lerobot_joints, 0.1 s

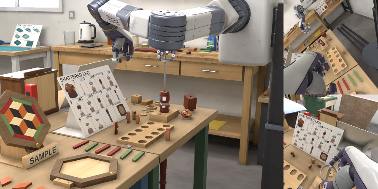R joints 29 70 -30 107 87 -53 22, 524 -299 298, -8 44 -89, 98 18 -1, 28, tips 15 16 124, 15 74 125, 6 45 63, -10 43 56, -22 42 51. L joints 50 82 -42 111 -59 83 116, 400 330 370, 0 0 -100, 3 100 0, 23, tips 16 -21 107, 17 -73 108, 6 -44 74, -10 -40 66, -21 -39 59. Torso joints 817. Base. Camera -315 1530 587, 46 -86 -23, -88 -47 0
{"right_j1.pos": 29.2, "right_j2.pos": 70.2, "right_j3.pos": -29.9, "right_j4.pos": 107.3, "right_j5.pos": 86.6, "right_j6.pos": -53.2, "right_j7.pos": 21.7, "right_grip.pos": 29, "right_thumb_x.pos": 14.8, "right_thumb_y.pos": 16.4, "right_thumb_z.pos": 124.0, "right_index_x.pos": 14.9, "right_index_y.pos": 73.8, "right_index_z.pos": 125.3, "right_middle_x.pos": 6.2, "right_middle_y.pos": 45.4, "right_middle_z.pos": 63.0, "right_ring_x.pos": -9.8, "right_ring_y.pos": 43.0, "right_ring_z.pos": 55.7, "right_little_x.pos": -22.0, "right_little_y.pos": 41.6, "right_little_z.pos": 50.7, "left_j1.pos": 49.9, "left_j2.pos": 81.6, "left_j3.pos": -41.7, "left_j4.pos": 111.1, "left_j5.pos": -58.9, "left_j6.pos": 83.3, "left_j7.pos": 116.3, "left_grip.pos": 24, "left_thumb_x.pos": 16.2, "left_thumb_y.pos": -20.8, "left_thumb_z.pos": 106.7, "left_index_x.pos": 16.8, "left_index_y.pos": -73.4, "left_index_z.pos": 107.5, "left_middle_x.pos": 6.0, "left_middle_y.pos": -43.7, "left_middle_z.pos": 74.4, "left_ring_x.pos": -10.0, "left_ring_y.pos": -40.3, "left_ring_z.pos": 65.8, "left_little_x.pos": -21.2, "left_little_y.pos": -39.0, "left_little_z.pos": 59.3, "t1.pos": 816.7, "forward.pos": 0.0, "left.pos": 0.0, "turn_left.pos": 0.0}

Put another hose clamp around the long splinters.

{"right_j1.pos": 24.9, "right_j2.pos": 68.2, "right_j3.pos": -31.6, "right_j4.pos": 104.9, "right_j5.pos": 84.3, "right_j6.pos": -48.2, "right_j7.pos": 18.9, "right_grip.pos": 14, "right_thumb_x.pos": 16.3, "right_thumb_y.pos": 32.2, "right_thumb_z.pos": 122.0, "right_index_x.pos": 17.0, "right_index_y.pos": 58.6, "right_index_z.pos": 122.5, "right_middle_x.pos": 6.3, "right_middle_y.pos": 45.5, "right_middle_z.pos": 63.0, "right_ring_x.pos": -10.0, "right_ring_y.pos": 42.4, "right_ring_z.pos": 55.5, "right_little_x.pos": -21.7, "right_little_y.pos": 41.6, "right_little_z.pos": 50.6, "left_j1.pos": 49.9, "left_j2.pos": 81.5, "left_j3.pos": -41.7, "left_j4.pos": 111.1, "left_j5.pos": -58.9, "left_j6.pos": 83.3, "left_j7.pos": 116.3, "left_grip.pos": 23, "left_thumb_x.pos": 16.6, "left_thumb_y.pos": -20.4, "left_thumb_z.pos": 105.8, "left_index_x.pos": 16.8, "left_index_y.pos": -73.2, "left_index_z.pos": 107.5, "left_middle_x.pos": 6.6, "left_middle_y.pos": -43.9, "left_middle_z.pos": 73.9, "left_ring_x.pos": -10.1, "left_ring_y.pos": -40.2, "left_ring_z.pos": 65.6, "left_little_x.pos": -20.9, "left_little_y.pos": -39.0, "left_little_z.pos": 59.3, "t1.pos": 816.7, "forward.pos": 0.0, "left.pos": 0.1, "turn_left.pos": 0.0}
